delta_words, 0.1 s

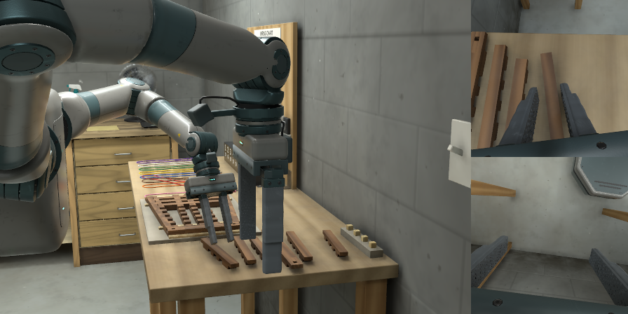R 29 286 794, 0 100 0, -21 0 98, 128. L -42 492 1427, 20 86 -46, -92 0 -40, 35. Base. Camera 550, 0 19 98, 100 1 0

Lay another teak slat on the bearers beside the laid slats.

R right 0 tipaway 0 L left 1 down 9 away 1 tipaway 0 B500500500
